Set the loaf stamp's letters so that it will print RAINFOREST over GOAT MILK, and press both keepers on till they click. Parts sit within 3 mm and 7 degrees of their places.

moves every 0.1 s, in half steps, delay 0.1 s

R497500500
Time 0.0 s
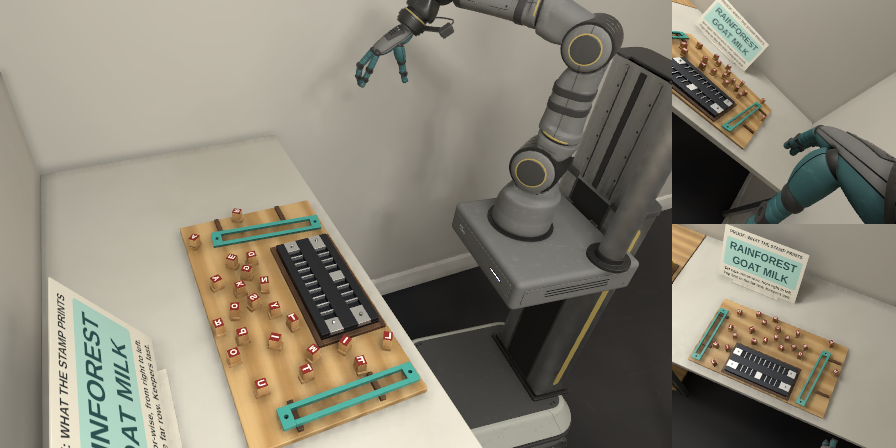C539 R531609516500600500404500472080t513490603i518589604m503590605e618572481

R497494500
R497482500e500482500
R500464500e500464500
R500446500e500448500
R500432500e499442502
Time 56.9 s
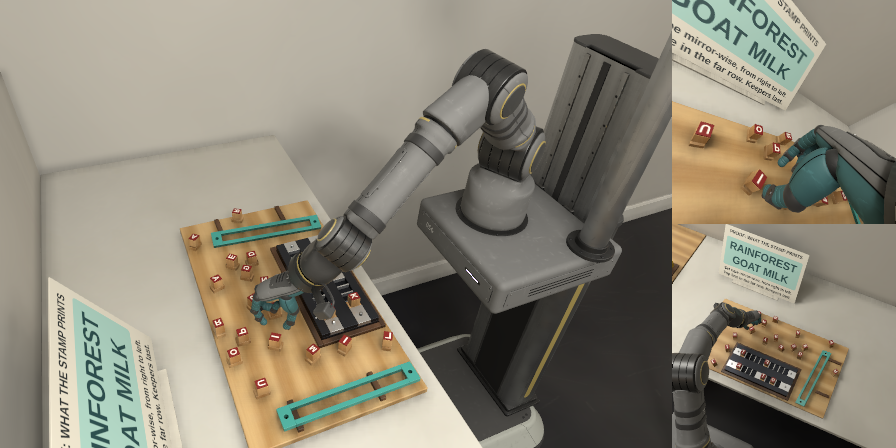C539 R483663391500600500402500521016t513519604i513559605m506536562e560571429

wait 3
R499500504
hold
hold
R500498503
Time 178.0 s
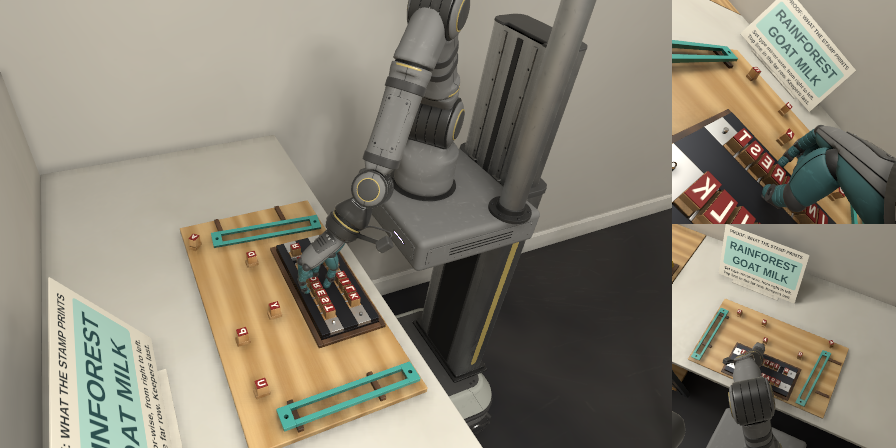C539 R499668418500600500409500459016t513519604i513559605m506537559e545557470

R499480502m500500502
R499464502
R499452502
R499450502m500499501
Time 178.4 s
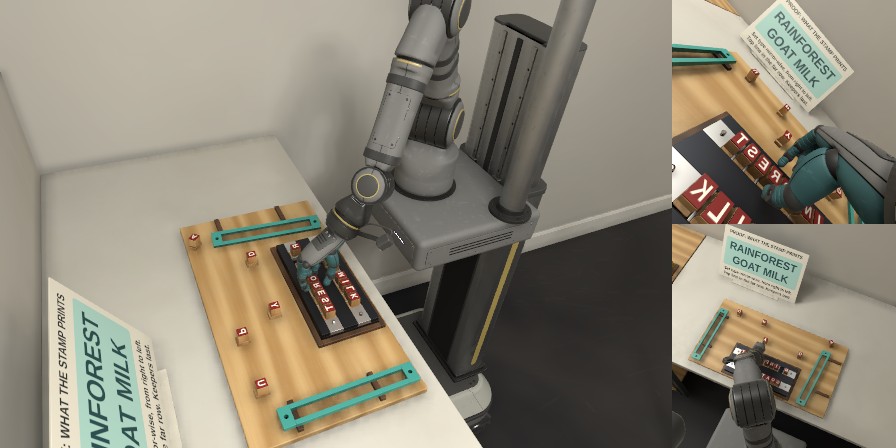C539 R499666418500600500409500459016t513519604i513559605m506537561e546556472

R499462502
hold
hold
hold
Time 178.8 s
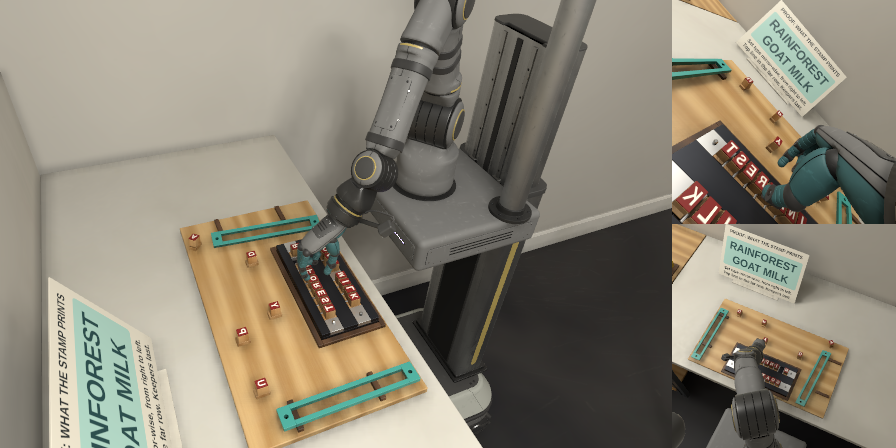C539 R499659418500600500409500459016t513519604i513559605m506536562e548554477

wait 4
R497500500
hold
hold
hold
B499500500
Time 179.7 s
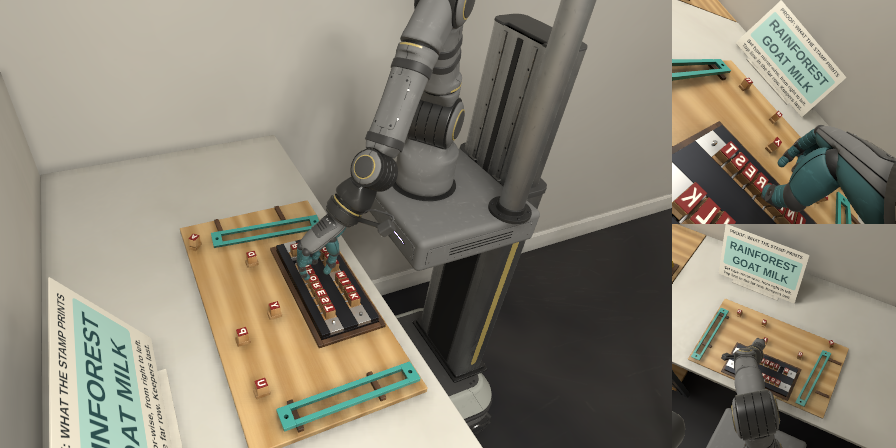C539 R499659418500600500409500459016t513519604i513559605m506536562e548554477

B491500500
R499498502 B479501500
B471502500
B475502500
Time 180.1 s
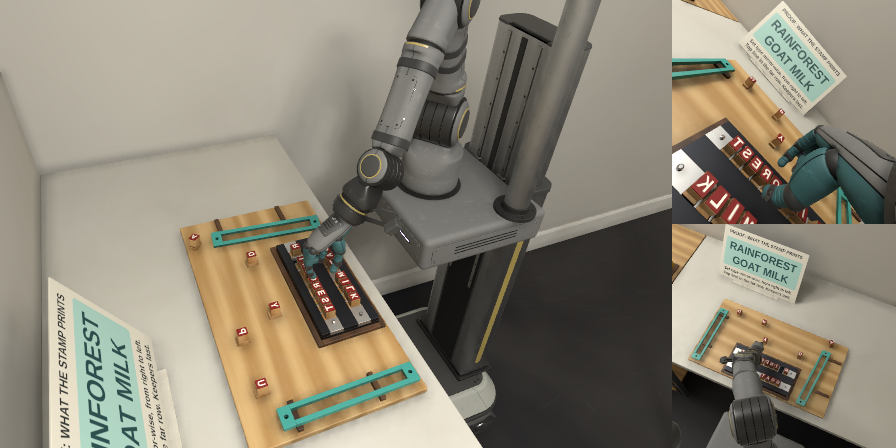C539 R504659420501600500409501459016t513519604i513559605m506536562e552554479

hold
hold
hold
hold
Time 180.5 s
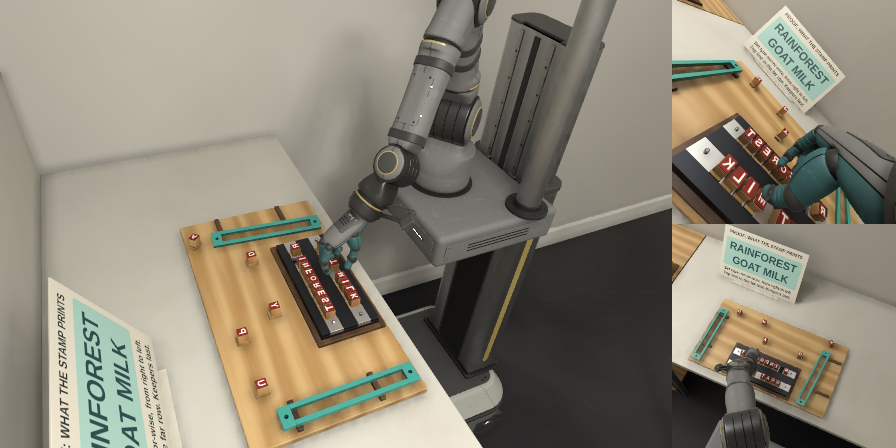C539 R508659421501600500409500459016t513519604i513559605m506536562e558554481

hold
hold
hold
R477500511495494509500
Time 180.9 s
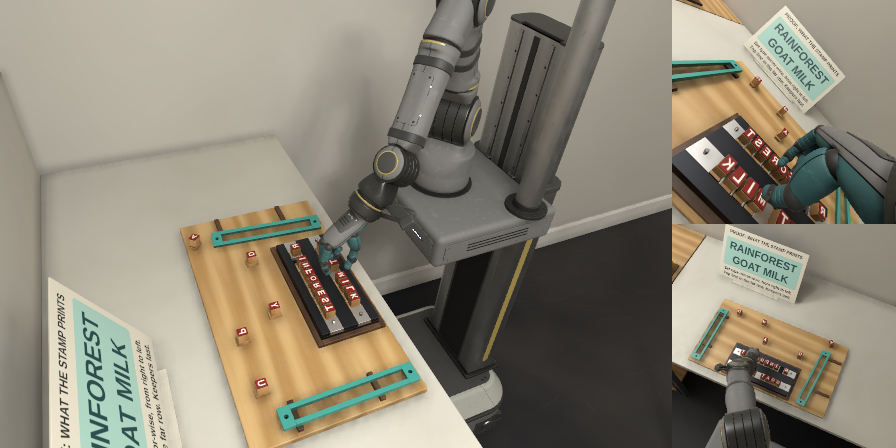C539 R509659421500600500409500459016t513519604i513559605m506536562e558554481

R455500521491486519500
R433502531490478520500
R421504535490474518500
R415506540491472513500e455506511
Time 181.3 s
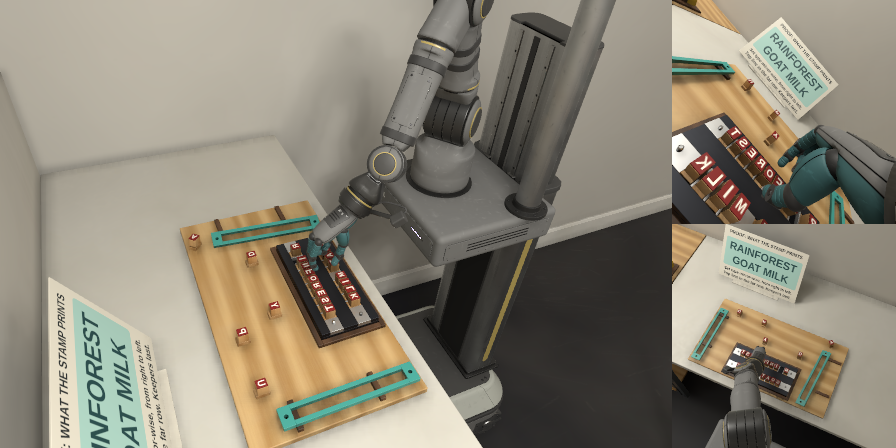C539 R501659424492600495412491453016t513519604i513559605m506536562e557554481

R408506541494470510500e439510521
R402506545495468506500e426514533
R397506545496466505500
R399504545499466502500
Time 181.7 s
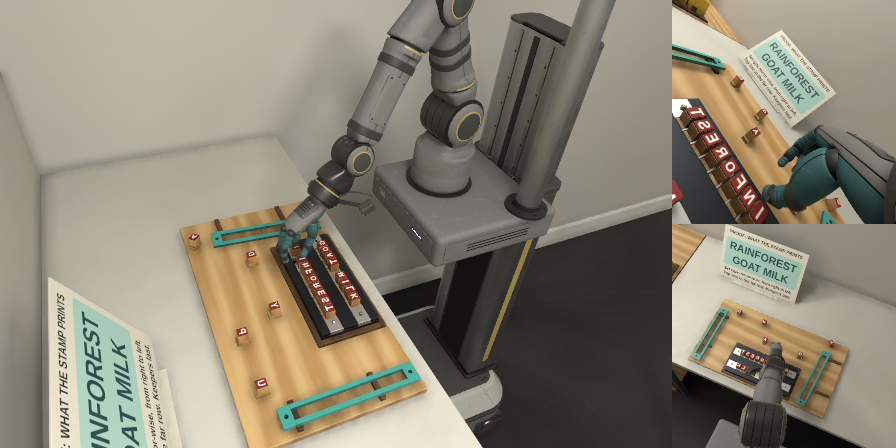C539 R484660431488599490423484438016t513519604i513559605m506536562e545556485

R409502543500470500500
R418502539501474498500
R426504536501476498500
R427504532501476498500
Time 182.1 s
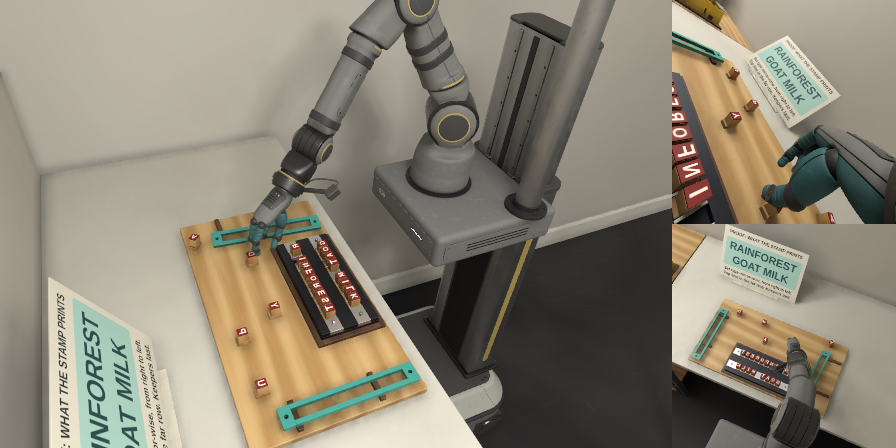C539 R472661437491599489434485426016t513519604i513559605m506536562e532561497

R423496533501478498500
R413484535500480503500e424658683
R410478538500482503500e449650634
R419484535502480501500
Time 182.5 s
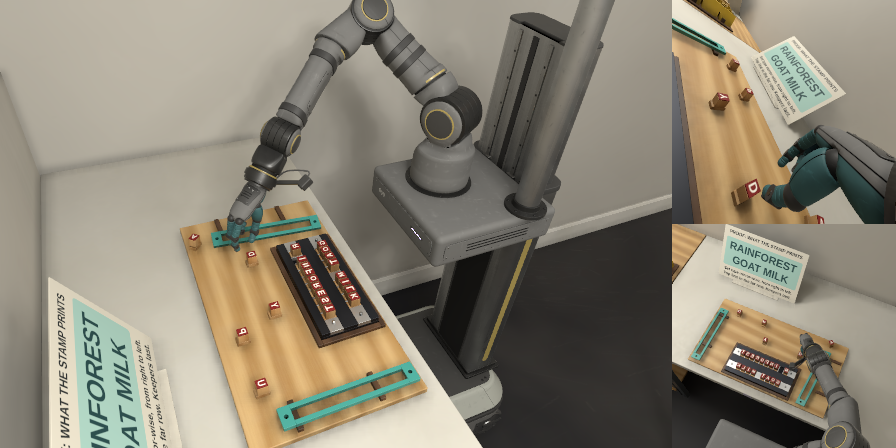C539 R459661442492599490443487419016t513519604i513559605m506536562e519583525

R412494537505474497500
R387498544510464495500
R379506550514462491500
R392516544516464490500
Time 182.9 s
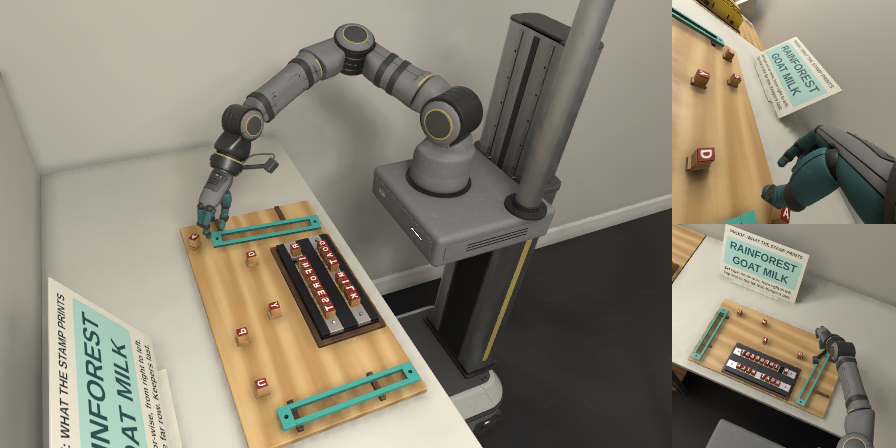C539 R443660448496600493457492410016t513519604i513559605m506536562e511603528

R427520532515474492500
R459514517511484496500
R482506508
hold
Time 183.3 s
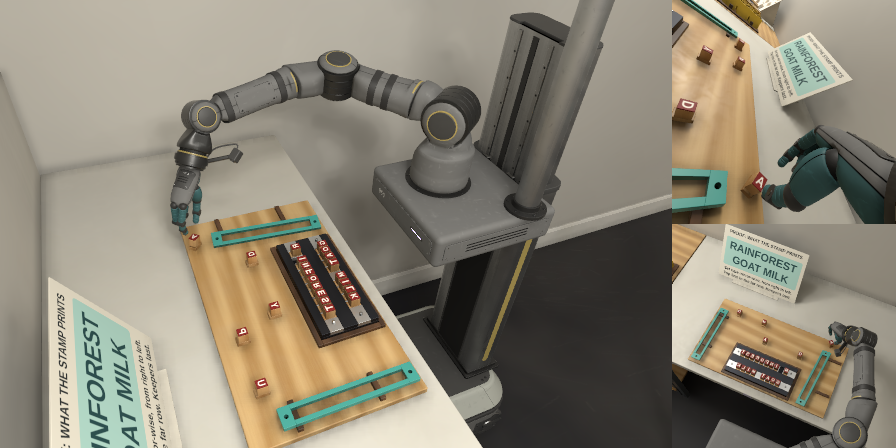C539 R434662452500600499468499405016t513519604i513559605m506536562e506609520

hold
hold
R504516498
R510534498500502500500
R510544498
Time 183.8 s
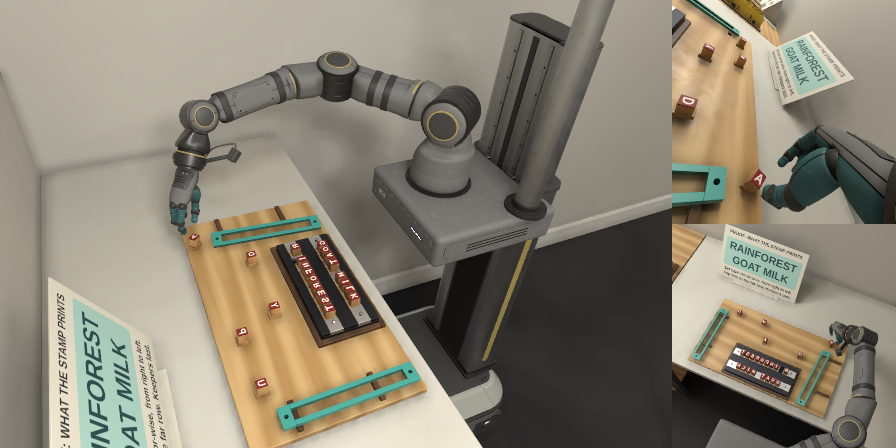C539 R434664452500600500468500405016t513519604i513559605m506536562e505610519

R506542500
R502532501
R500520500t500503500i500497500
R500510500t500505500i500495500
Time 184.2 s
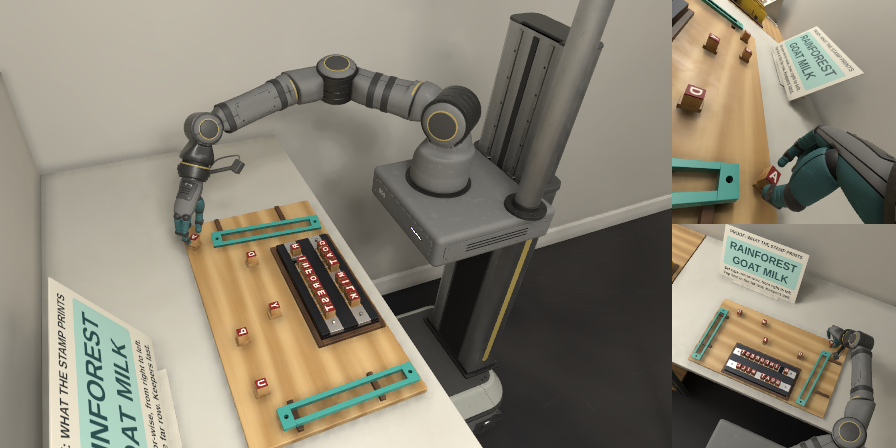C539 R435670452500600500467500405016t513519604i513559605m506536562e505612520

hold
Rt500504500i500495500
Rt500504500i500495500
Rt500504500
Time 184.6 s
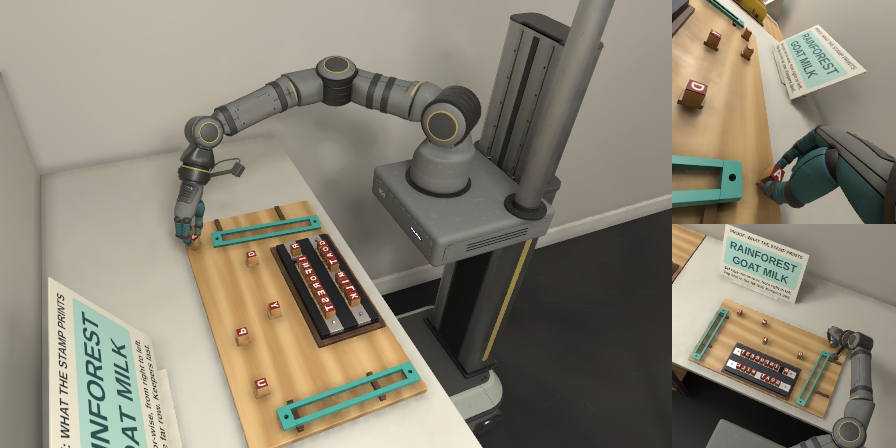C539 R435671452500600500467500405008t513524604i513554605m506536562e505612520

Rt500502499i500497499
Rt500507498i501493498m500500499
Rt501512496i502488496m500500497
Rt501513496i502487495
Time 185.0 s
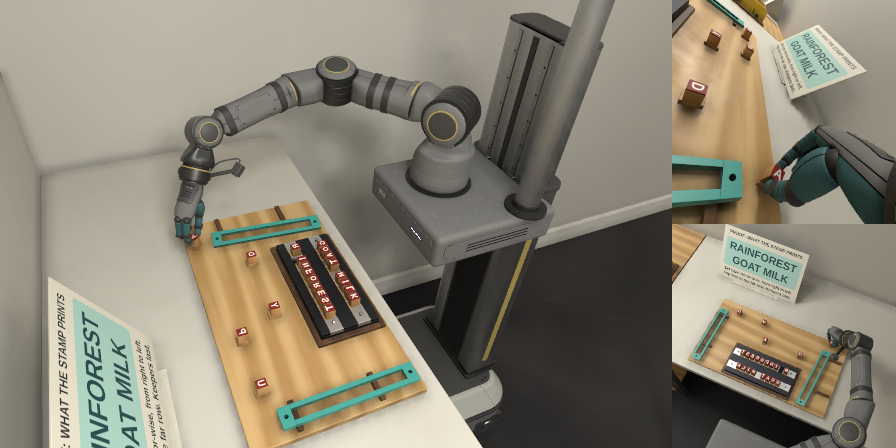C539 R435671452500600500467500405006t513525604i513552605m506536562e505612520

Rt501514496i502487495m500500497
Rm500500497
hold
Rm500500497
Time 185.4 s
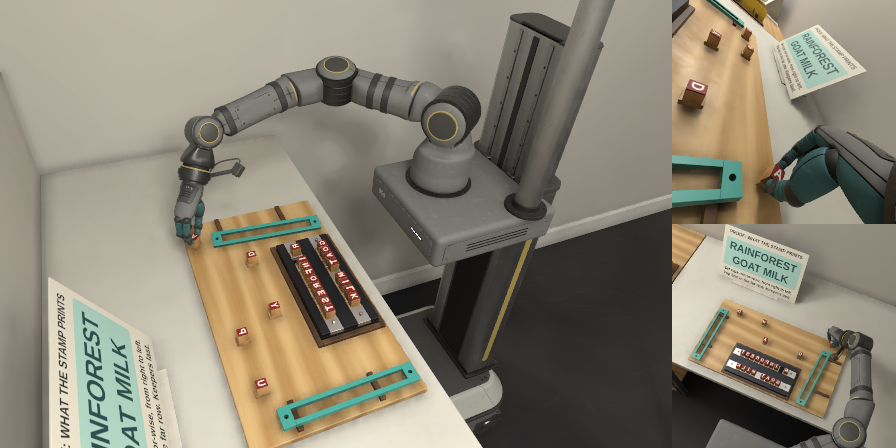C539 R435671452500600500467500405005t513526604i513551605m506537557e505612520

R500496500
R500486500
R500472500m500500498
R500454500e505484504
R503442500499502502500
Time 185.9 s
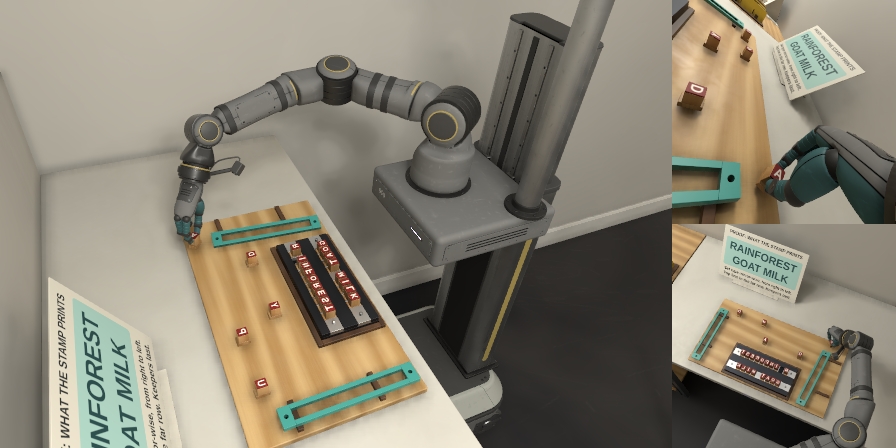C539 R435668452500600500467500405005t513526604i513551605m506537555e506611520

R525438496493512502500m500501498
R556442491487524502500
R599458481483544501500
R632476474482556500500e582372556
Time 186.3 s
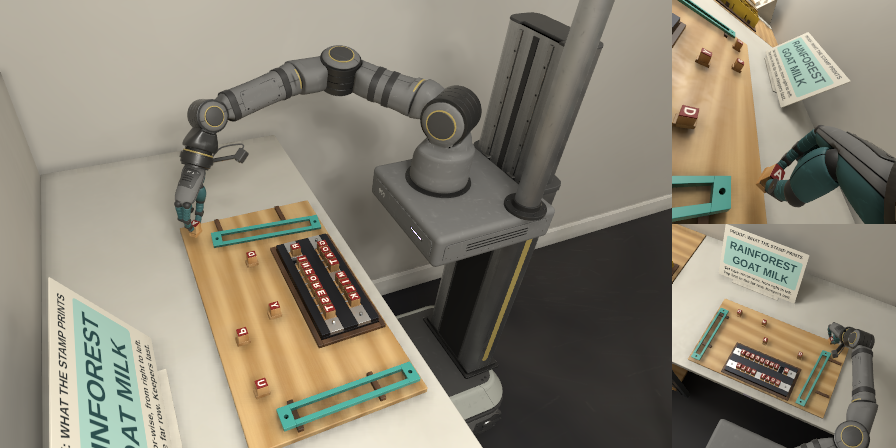C539 R437660452499600498462497407006t513526604i513551605m506537553e508606524

R636494473483556495500
R622504477487546494500
R601506479490538494500e567360439
R591508481492536493500e575352385
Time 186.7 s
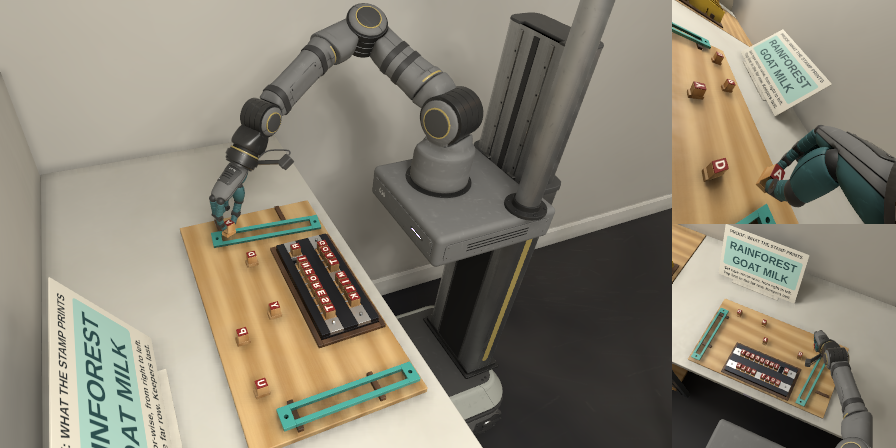C539 R459657447496599489436489424006t513526604i513551605m506538553e523579527

R591510481495534490500e592352328
R590502483496536489500e608376310
R585492482496538489500e614412337
R577484482497542492500e607446384
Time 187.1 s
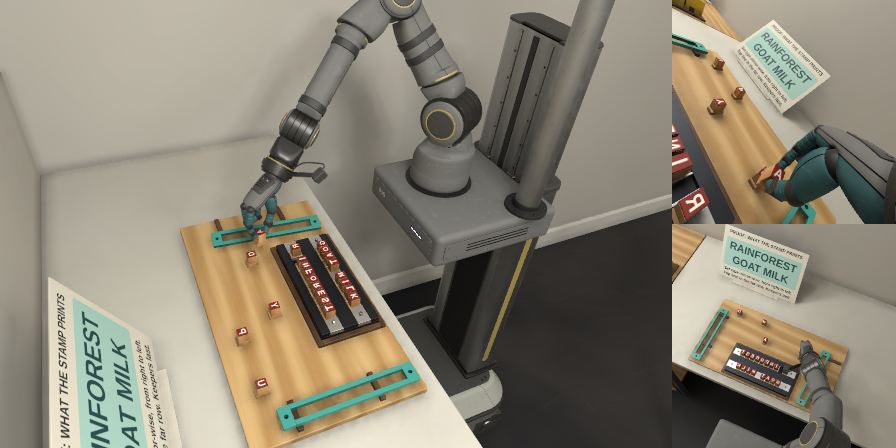C539 R474660444500599488422492438006t513526604i513551605m506538553e538558500

R573490484502540483500
R568500483511536470500
R552506487512526468500
hold
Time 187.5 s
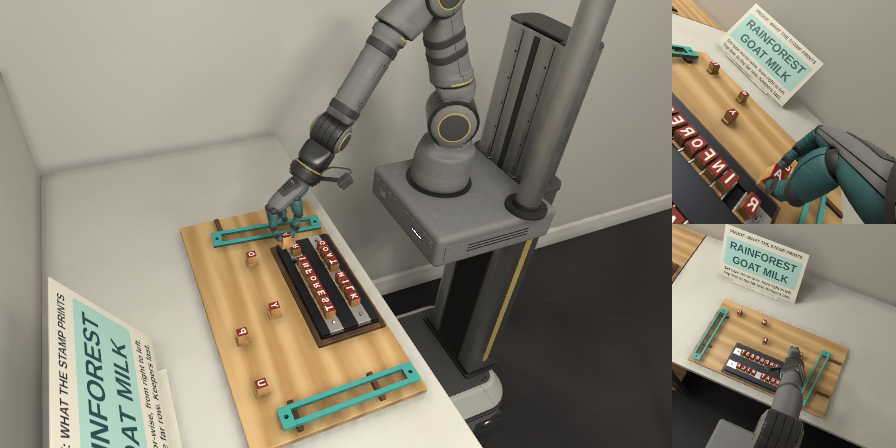C539 R484658442505599488411499454006t513526604i513551605m506538553e547555492

R514504496505506488500
hold
hold
hold
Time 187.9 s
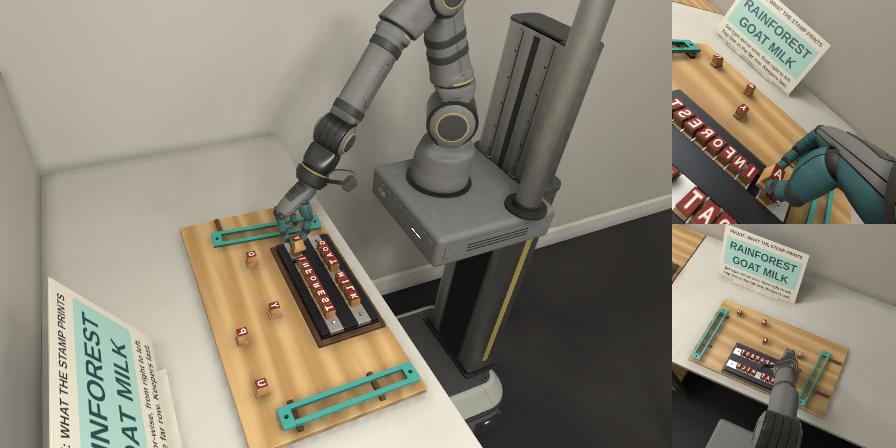C539 R489659441514599491409510460006t513526604i513551605m506538553e548555492

hold
Re506498487
hold
Re512498481
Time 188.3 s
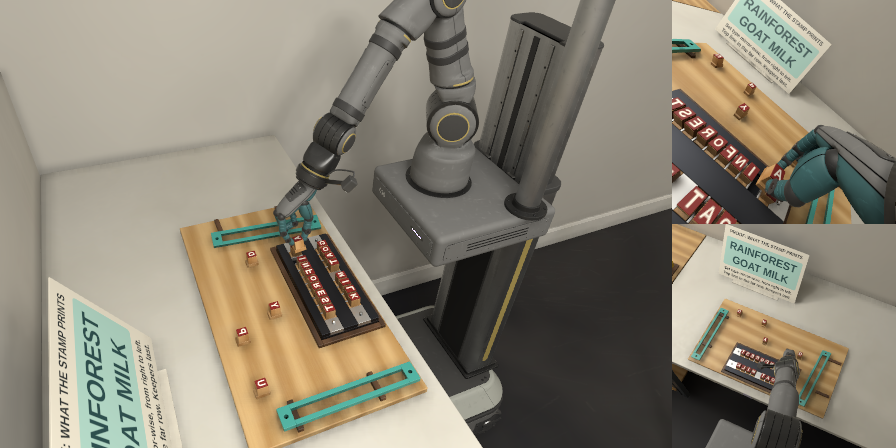C539 R489659441515599492409510460006t513526604i513551605m506538553e548555492

Rt502514496i502488496
hold
R499508502500502500500e505502483
R499522502500504500500e496504475
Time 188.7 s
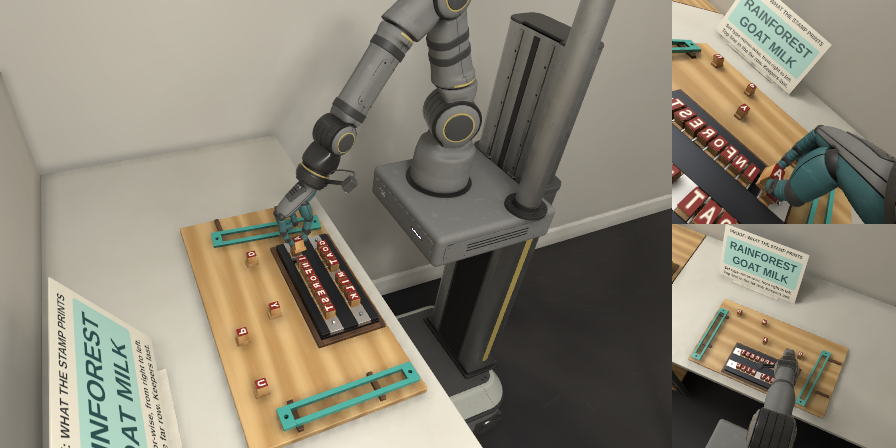C539 R489659441514599491409510460006t513526604i513551605m506538553e549554489

R500530500501506498500e488506471
R500532500
R499528502
R499522502
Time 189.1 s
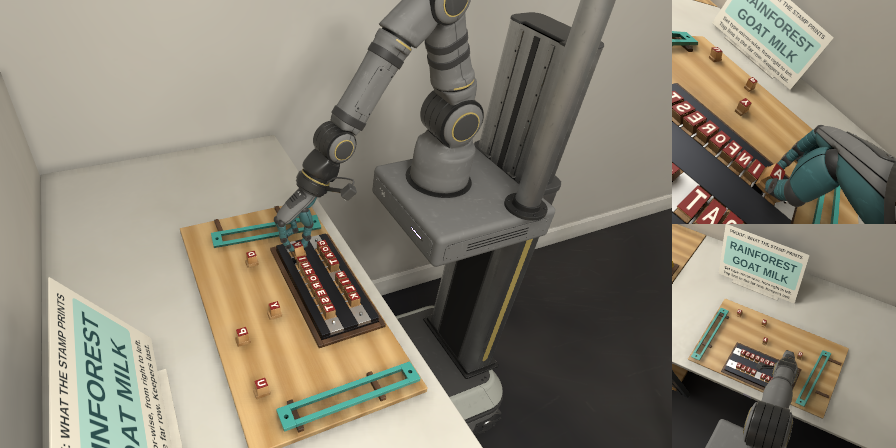C539 R489664441515599492408511462006t513526604i513551605m506538553e547555486

R497514503
R495508503
R496508502502500504500
R500510500506500511500
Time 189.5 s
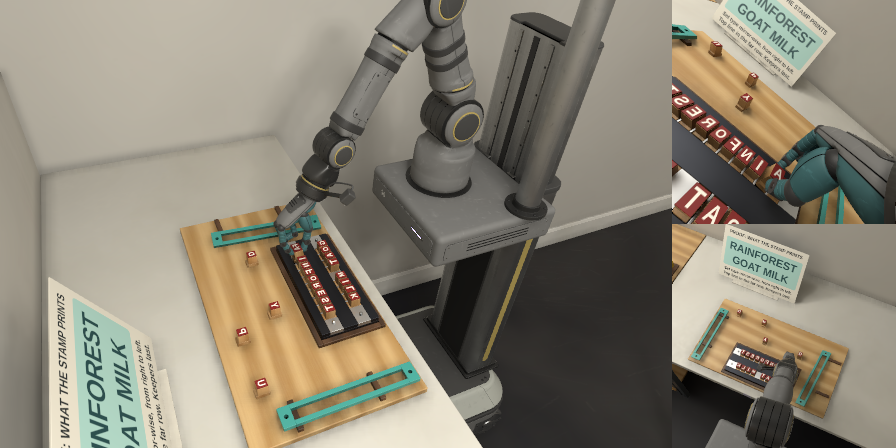C539 R488666441514599492408510463006t513526604i513551605m506538553e545556484

R505512497511500518500
R508510494514500523500
R507506495514500523500t501509498i501492498
Rt500502500i500498500
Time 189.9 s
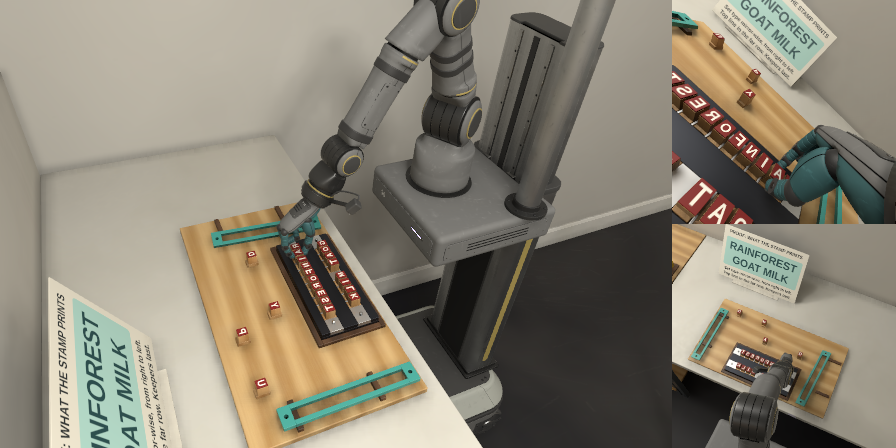C539 R489668440506600497407505463006t513526604i513551605m506538553e549557477

R500500500t500499500i500501500
Rt500499500i500501500
Rt500498500i500502500
Rt500498500i500503500
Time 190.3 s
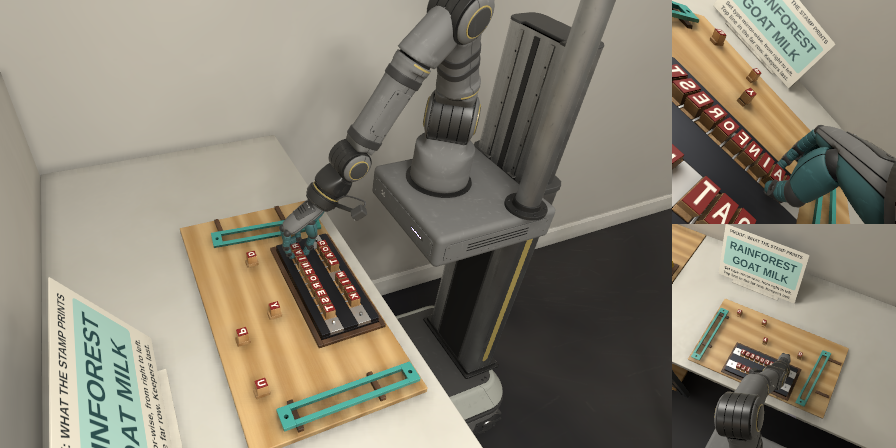C539 R489668440501600500407501463009t512524605i513553606m506538553e554557471

Rt500495500i500506500m500500502
Rt500496500m500497504
Rm500499507
Rm500499506
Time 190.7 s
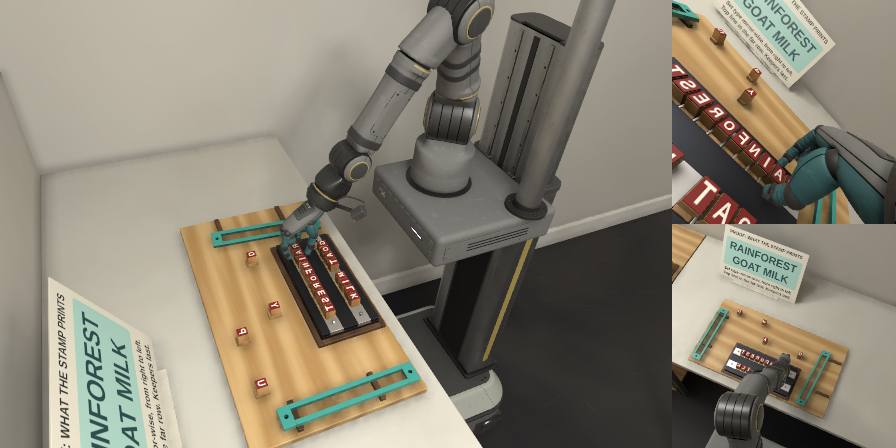C539 R489668440501600500407501463015t512520605i513559606m506536557e554557471

Rm499501505
hold
hold
R498498499m500500501
R497492500m500500501
